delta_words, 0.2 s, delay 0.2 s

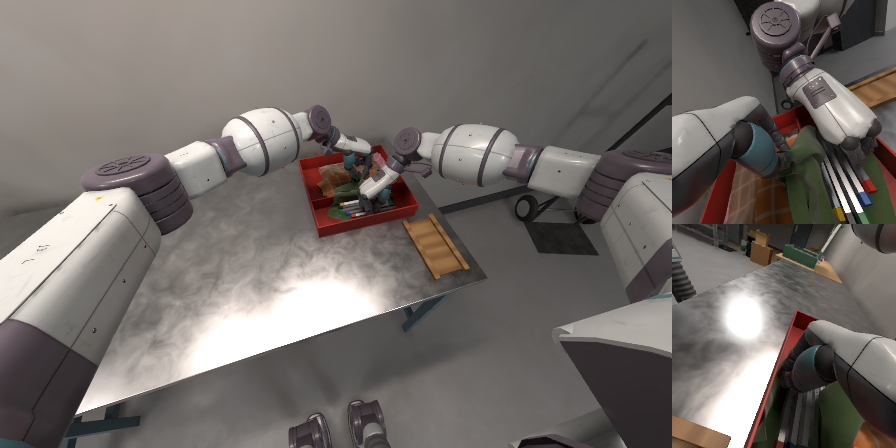R 124 645 498, 3 98 -22, -97 -3 -26, 0, tips 16 55 153, 25 65 155, 8 56 78. L 87 584 626, 18 98 -9, -92 13 -38, 0, tips 20 -48 151, 25 -66 153, 8 -56 79. Base. Head -14 54. Camera 673, 0 81 58, 100 0 0

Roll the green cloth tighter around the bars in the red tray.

R left 1 up 4t508524490i505474488m500499503 L right 0t505472488i505526488m500500500 B500500500 E501500
